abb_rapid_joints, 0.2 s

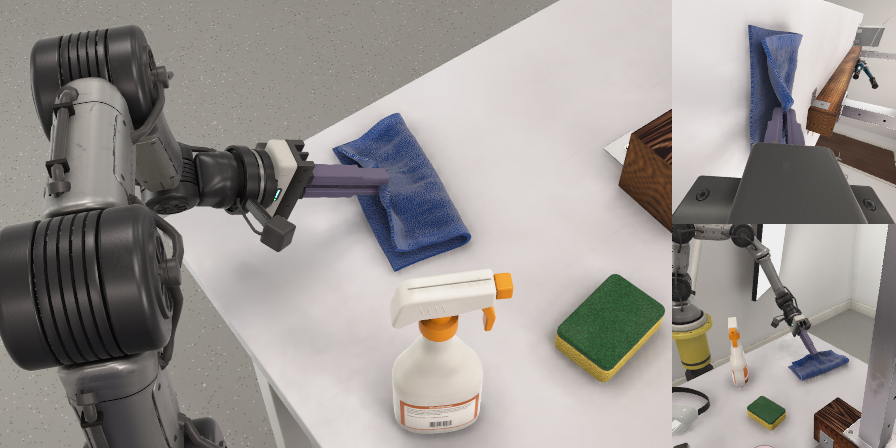R joints -20 15 76 67 -91 59 66, 455 -53 791, 47 -74 -48, 26 -40 88, 4. Camera -209 -205 1645, 57 17 -81, 19 -98 -7
MoveAbsJ [-19.9,15.1,76.3,67.3,-90.5,59.1,65.8], vmax, fine, tool0;
g_MoveTo 3.5;

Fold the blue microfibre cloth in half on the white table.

MoveAbsJ [-21.9,16.6,77.0,66.5,-89.6,60.2,67.3], vmax, fine, tool0;
g_MoveTo 0.4;
